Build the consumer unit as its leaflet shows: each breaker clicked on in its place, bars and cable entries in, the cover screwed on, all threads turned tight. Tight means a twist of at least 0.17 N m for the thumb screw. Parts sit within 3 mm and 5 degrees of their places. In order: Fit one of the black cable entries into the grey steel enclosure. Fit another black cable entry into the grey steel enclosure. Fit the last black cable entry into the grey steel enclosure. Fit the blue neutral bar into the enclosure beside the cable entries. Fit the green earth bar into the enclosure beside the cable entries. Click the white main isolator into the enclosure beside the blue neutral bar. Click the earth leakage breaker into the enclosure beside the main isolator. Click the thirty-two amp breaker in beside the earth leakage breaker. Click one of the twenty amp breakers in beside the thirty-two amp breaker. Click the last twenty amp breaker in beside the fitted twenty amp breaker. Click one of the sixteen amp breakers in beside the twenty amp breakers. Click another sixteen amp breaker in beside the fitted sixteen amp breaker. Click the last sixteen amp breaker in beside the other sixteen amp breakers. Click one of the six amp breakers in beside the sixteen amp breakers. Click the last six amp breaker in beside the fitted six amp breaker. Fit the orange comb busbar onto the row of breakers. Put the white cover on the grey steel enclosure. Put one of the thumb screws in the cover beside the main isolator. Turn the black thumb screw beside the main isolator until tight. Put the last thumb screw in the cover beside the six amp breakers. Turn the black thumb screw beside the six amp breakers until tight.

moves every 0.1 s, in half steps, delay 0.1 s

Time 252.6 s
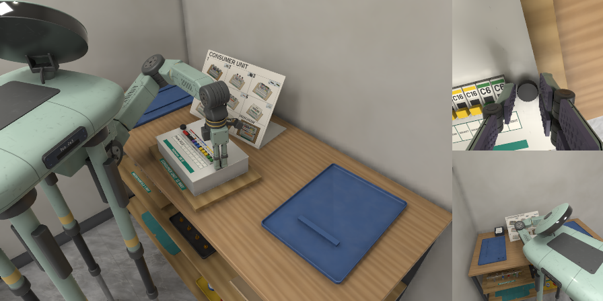C540 R491680455500600500533500406025e436633526

R500500500500606500500
R500500500500610500500e512522503
R500500500500610500492
R500500500500608500500e502504500
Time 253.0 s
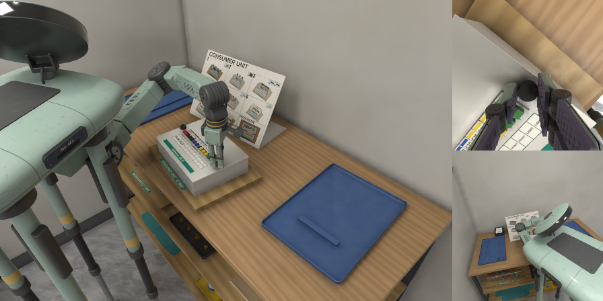C540 R491680455500600500460500408023e440640527

R500500500500612500504e498498500
R500500500500598500510e494490499
R500500500500520500506
R500500500500434500500
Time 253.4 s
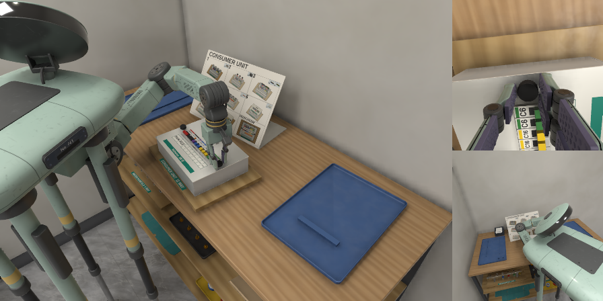C540 R491680455500600500410500457029e440640527

R500498500500396500500
R500500500500390500500e484472496
R500500500500390500500e492488499
R500500500498392500500e498498500
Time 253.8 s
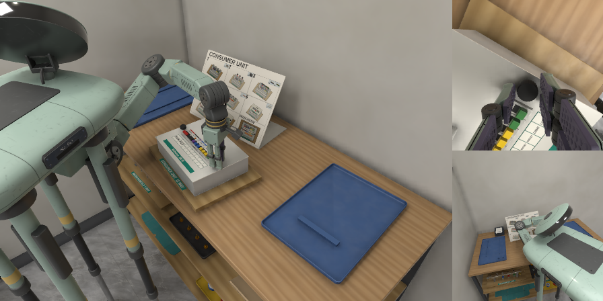C540 R491680455500600500464500407029e436632526

R500500500500388500500e500502502
R500500500500406500488e502502500
R500500500500480500500
R500500500500564500500
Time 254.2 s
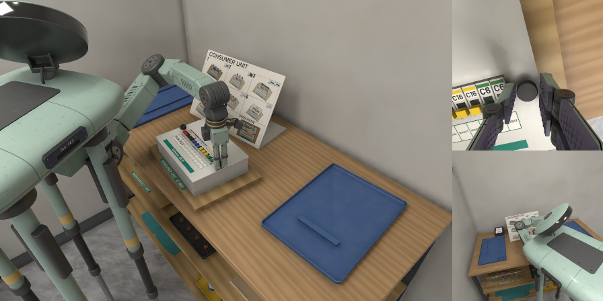C540 R491680455500600500533500405025e436632526

R500500500500604500500e527554507
R500500500500612500500e518536504
R500500500500612500492e508518503
R500500500500612500500e502504500
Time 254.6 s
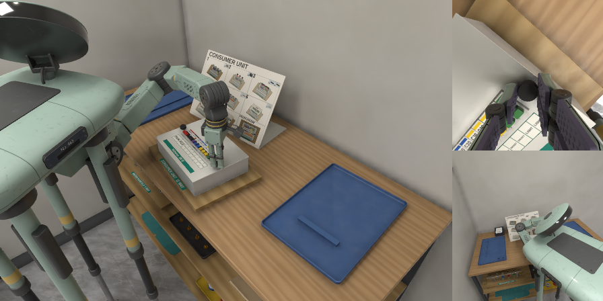C540 R491680455500600500460500408023e440640527

R500500500500612500500e504508500
R500500500500594500510e494490499
R500500500500524500506e482464496
R500500500500444500500
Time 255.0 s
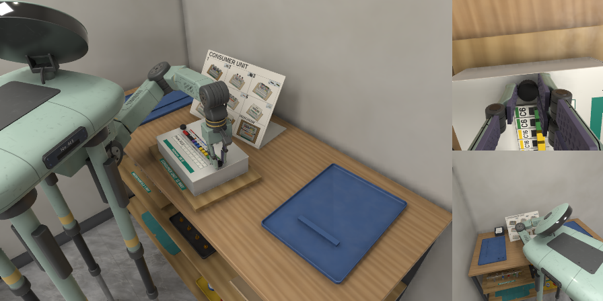C540 R491680455500600500410500457025e440640527

R500500500500410500500
R500500500500404500500e490484499
R500498500498400500500e498500502
R500500500498400500500e502506502
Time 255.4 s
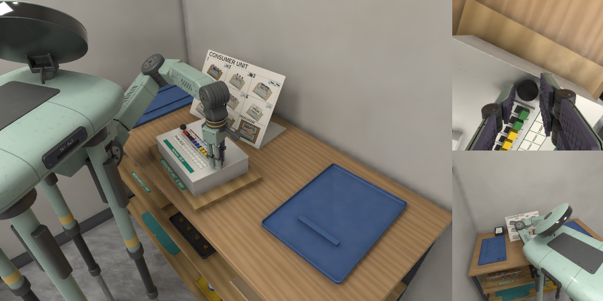C540 R491680455500600500456500410029e436632526

R500500500500402500500e498496500
R500500500500408500500e502502498
R500500500500442500500
R500500500500478500500
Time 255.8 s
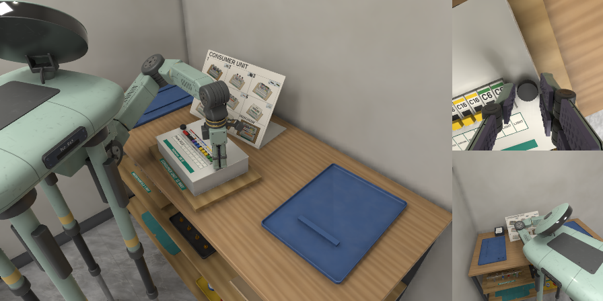C540 R491680455500600500522500403029e436632526

hold
hold
R500500500500542500488
R500500500500584500500e523544506
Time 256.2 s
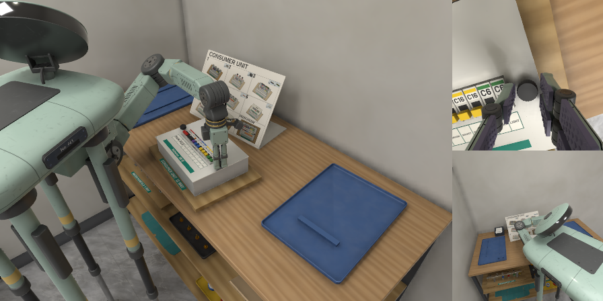C540 R491680455500600500522500403029e436632526

R500502500500596500500
R500502498500600500500e516528502
R500502500500600500500e506512501
R500500500500600500492e500502500
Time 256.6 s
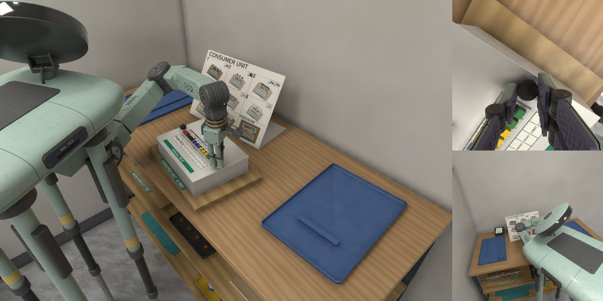C540 R490680455500600500452500412023e440640527

R500500500500600500500e502504500
R500500500500584500510e502500498
R500500500500512500506
R500500500500434500500
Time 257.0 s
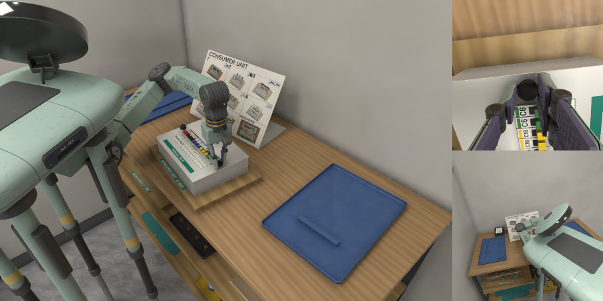C540 R491680455500600500410500457024e440641527

R500500500500398500500
R500500500500390500500e485470494
R500500500500388500500e492486497
R500500500500388500500e498496500
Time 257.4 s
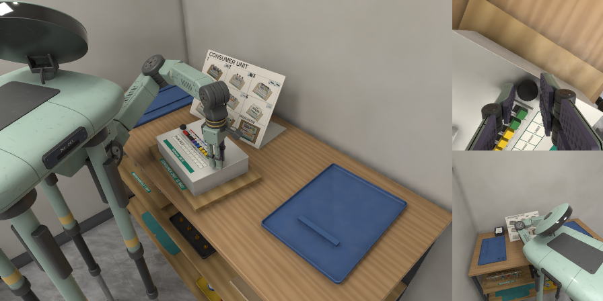C540 R491680455500600500463500407029e437633526

R500500500500388500500e502504502
R500500500500402500488e502504502
R500500500500482500500
R500500500500566500500
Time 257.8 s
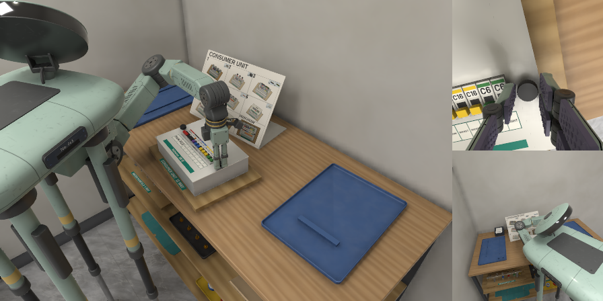C540 R491680455500600500533500406025e437633526

R500500498500604500500
R500500498500610500500e518534504
R500500500498610500492e510522501
R500500500500610500500e498500502
